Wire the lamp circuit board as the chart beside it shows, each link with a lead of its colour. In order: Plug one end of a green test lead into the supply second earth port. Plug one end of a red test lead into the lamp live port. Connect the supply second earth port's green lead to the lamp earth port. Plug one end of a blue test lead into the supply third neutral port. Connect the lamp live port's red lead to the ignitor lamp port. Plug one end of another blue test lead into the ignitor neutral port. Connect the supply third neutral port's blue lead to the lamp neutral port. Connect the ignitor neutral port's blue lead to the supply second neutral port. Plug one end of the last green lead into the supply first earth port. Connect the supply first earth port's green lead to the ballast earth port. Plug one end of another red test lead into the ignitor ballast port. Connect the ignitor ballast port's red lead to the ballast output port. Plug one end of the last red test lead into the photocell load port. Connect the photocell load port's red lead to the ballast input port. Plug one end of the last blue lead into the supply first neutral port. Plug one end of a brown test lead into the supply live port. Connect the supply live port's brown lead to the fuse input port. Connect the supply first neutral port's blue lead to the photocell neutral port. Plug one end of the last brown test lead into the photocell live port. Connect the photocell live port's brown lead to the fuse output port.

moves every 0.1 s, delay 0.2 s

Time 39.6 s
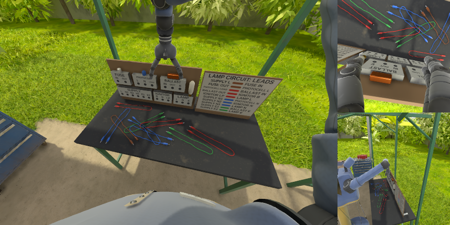C550 R499592400500600500400500507152t500408677i515590678m485590678e589480343 E503549

R499499499
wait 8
Rt500501500i500499500m500499500
Rt500509500i500491500m500491500
R498498499t500512500i500488500m500488500
Rt500511500i500489500m500489500
R499498498t500509499i500490499m500490499
Rt500507499i500489499m500489499
Rt500506500i500489500m500489500
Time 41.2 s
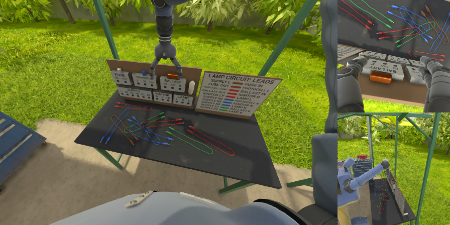C550 R499592401500600500400500507134t500421677i515577679m485577679e589480343 E503549

Rt500506500i500488500m500488500
Rt500507500i500488500m500488500
Rt500508500i500488500m500488500
Rt500508500i500488500m500488500
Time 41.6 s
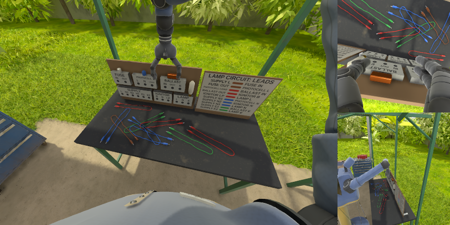C550 R499592400500600500400500507112t500429677i515563678m485563678e589480343 E503549

Rt500509500i500488499m500488499
Rt500509500i500488494m500488494
Rt500509500i500488488m500488488
Rt500509500i500487484m500487484
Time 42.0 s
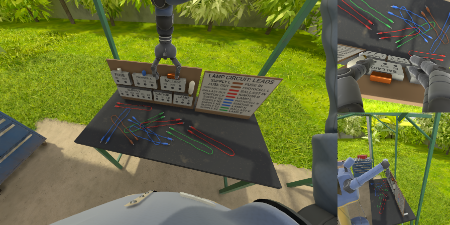C550 R499592400500600500400500507087t500439677i515549677m485549677e589480343 E503549

Rt500510499i500489488m500489488
Rt500512492i500489493m500489493
Rt500512487i500490498m500490498
Rt500512484i500494499m500494499
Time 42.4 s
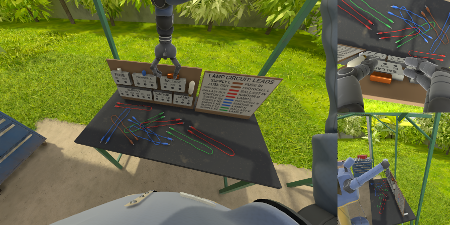C550 R499592400500600500400500507060t500450676i515533661m485533661e589480343 E503549

Rt500511489i500495500m500495500
Rt500509494i500497500m500497500
Rt500507498
Rt500506500
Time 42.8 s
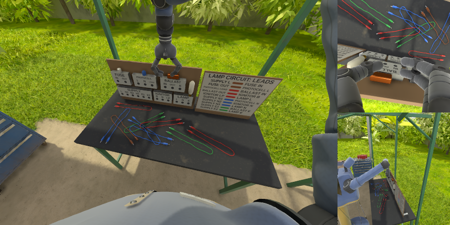C550 R499592400500600500400500507036t500466659i515525660m485525660e589480343 E503549

Rt500506500
Ri500499499m500499499
Rt500505498i500496498m500496498
Rt500501499i500498499m500498499
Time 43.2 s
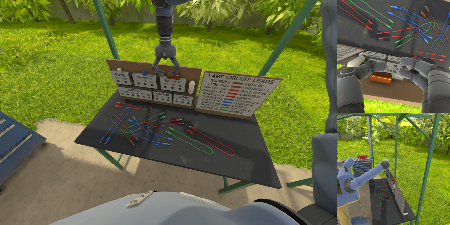C550 R499592400500600500400500507026t500474659i515523660m485523660e589480343 E503549

Rt500503498i500497499m500497499
Rt500499501i500502501m500502501
hold
hold
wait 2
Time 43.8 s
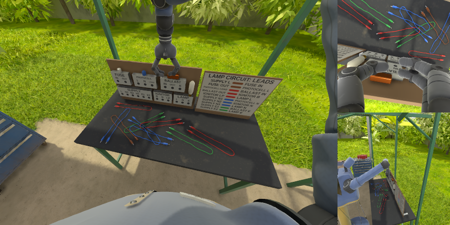C550 R499592400500600500400500507024t500476658i515522660m485522660e589480343 E503549

R498498498
R497498498
hold
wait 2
R499497499
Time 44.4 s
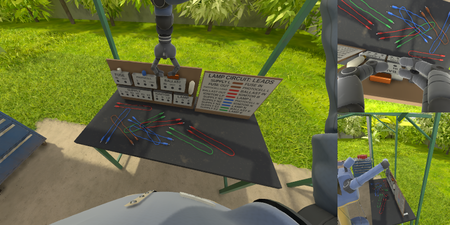C550 R499591400500600500400500507024t500476658i515522660m485522660e589480343 E503549

R499493499e499496501
R499487499e499490501
R498482498e499485502
R498478498e500482502
R499473499e500478501
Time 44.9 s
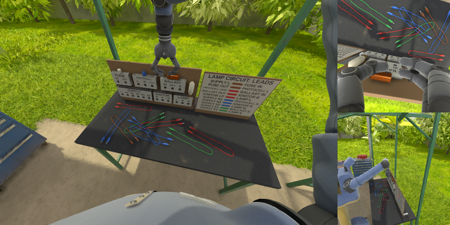C550 R499591400500600500400500507024t500476658i515522660m485522660e589479343 E503549

R499470499e499477500
R499473499e499479500
R499478499e499482502
R499480499e499482502
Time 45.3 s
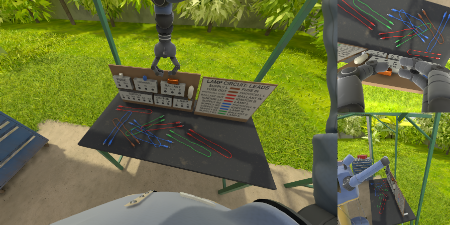C550 R499589400500600500400500507024t500476658i515522660m485522660e589478342 E503549

R498479499e499481502
R498478498e499481502
R499477498e500481502
R499476499e500481502
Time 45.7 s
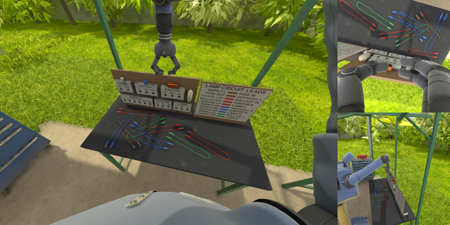C550 R499590400500600500400500507024t500476658i515522660m485522660e589478343 E503549

R499477499e499480502
R498478499e499480502
R498477499e499480502
R498476498e499480502
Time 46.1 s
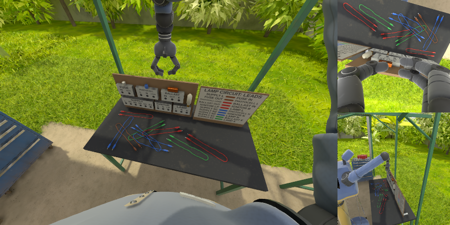C550 R499590400500600500400500507024t500476658i515522660m485522660e589478343 E503549

R499476498e500479501
R499476498e500480501
R499477499e499481502
R499480499e499482503
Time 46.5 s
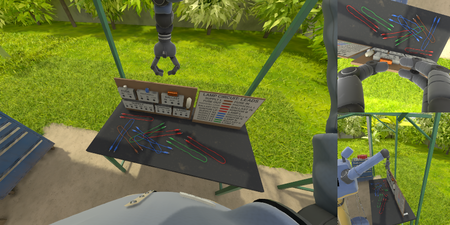C550 R499590400500600500400500507024t500476658i515522660m485522660e589478342 E503549

R498486499e499486504
R498492499e499493503
hold
R499499498
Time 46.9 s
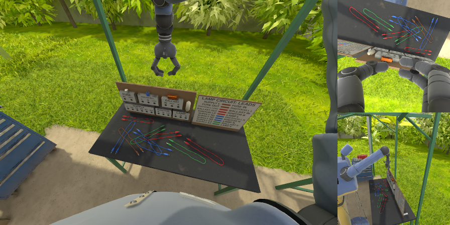C550 R499591400500600500400500507024t500476658i515522660m485522660e589480343 E503549

hold
hold
hold
B500502500
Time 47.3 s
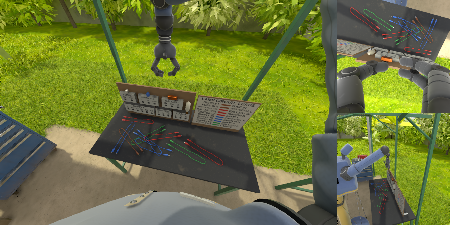C550 R499591400500600500400500507024t500476658i515522660m485522660e589480343 E503549

B500506498
B499513496
B499521495
B499529493
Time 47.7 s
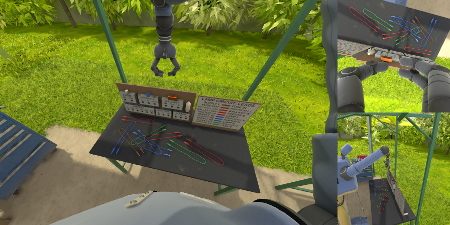C550 R498591400500600500400500507024t500476658i515522660m485522660e587480343 E503549

B499536491
B499542489
B499548488
B498554486
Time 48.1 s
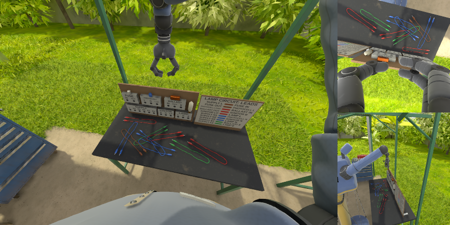C550 R498591400500600500400500507024t500476658i515522660m485522660e585480343 E503549

B498559485
B498564484
B499568483
B499570483
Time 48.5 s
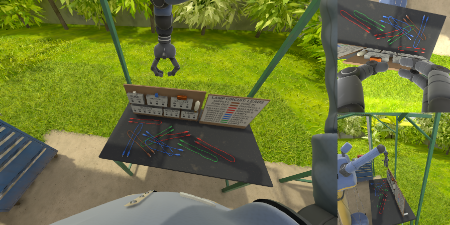C550 R498591400500600500400500507024t500476658i515522660m485522660e585480343 E503549

B498574482
B498574481
B498575481
B498575481
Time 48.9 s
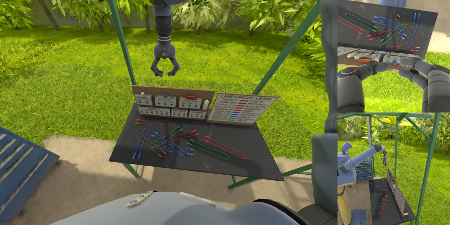C550 R498591400500600500400500507024t500476658i515522660m485522660e586480342 E503549

B498576481
B499574481
B499571482
B498567483
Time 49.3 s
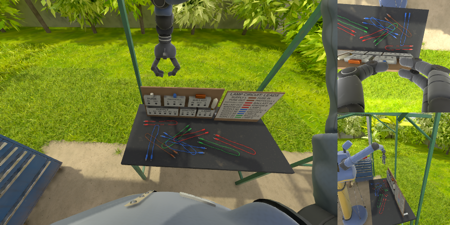C550 R499591400500600500400500507024t500476658i515522660m485522660e586480343 E503549

B498564484
B498561485
B499556486
B499549488
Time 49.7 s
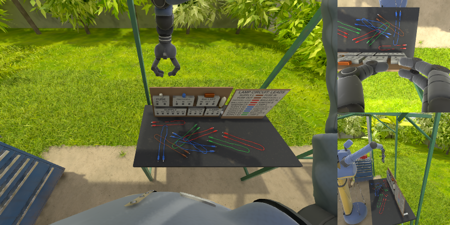C550 R499591400500600500400500507024t500476658i515522660m485522660e587480342 E503549

B499543489
B498537491
B499530492
B499524494
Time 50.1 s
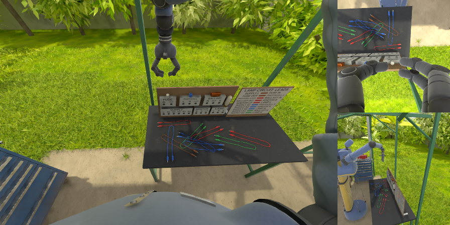C550 R499591400500600500400500507024t500476658i515522660m485522660e589480343 E503549

B500516496
B500509498
hold
hold
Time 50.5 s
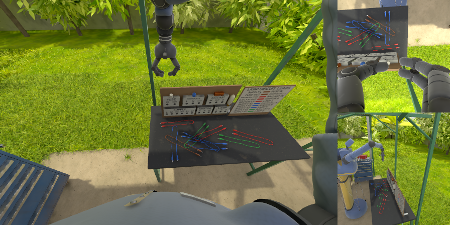C550 R499591400500600500400500507024t500476658i515522660m485522660e590480343 E503549

hold
hold
hold
hold
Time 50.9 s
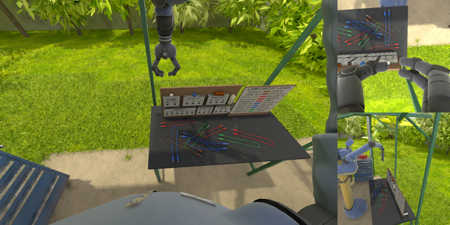C550 R499591400500600500400500507024t500476658i515522660m485522660e589480343 E503549

hold
hold
hold
E497500
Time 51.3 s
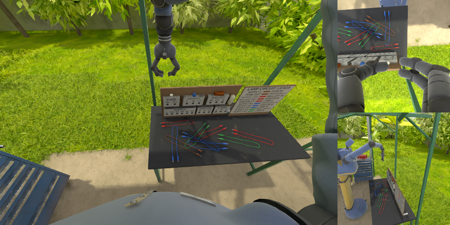C550 R499591400500600500400500507024t500476658i515522660m485522660e589480343 E503549

E479500
E449500
E420500
E406501
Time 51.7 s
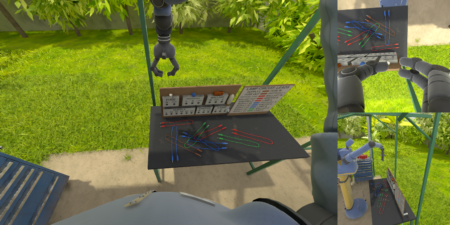C550 R492591400500600500400500503024t500476658i515522660m485522660e584480346 E501549

E414501
E442501
hold
hold
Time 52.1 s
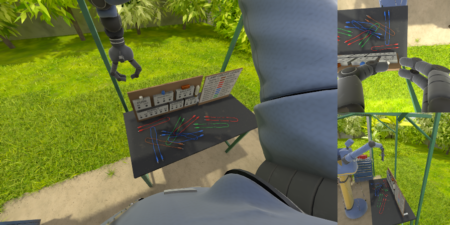C550 R433591386500600500405500468024t500476658i515522660m485522660e538480368 E481549

hold
hold
hold
hold
